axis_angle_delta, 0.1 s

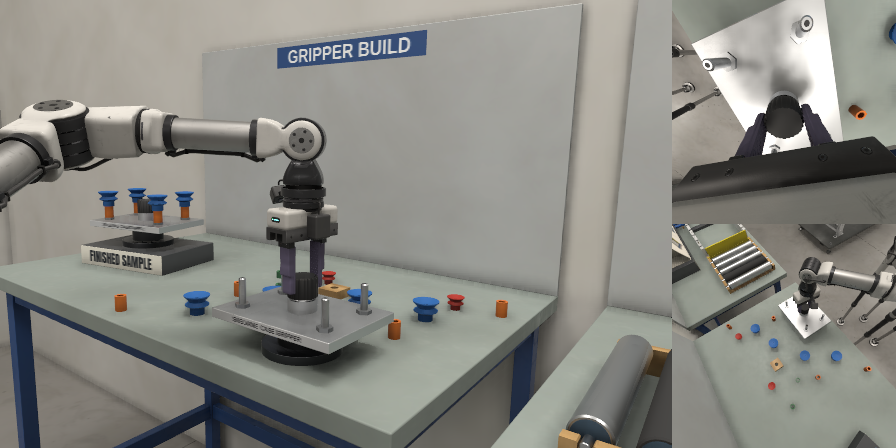R 735 136 111, 0 1 -100, 95 31 0, 48. Base. Camera 388 -599 335, 48 86 -16, 88 -48 2

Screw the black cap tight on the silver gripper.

position: 0.0 0.0 -0.1; rotation: 0.00 0.00 -1.00 25.1; gripper: 3.8
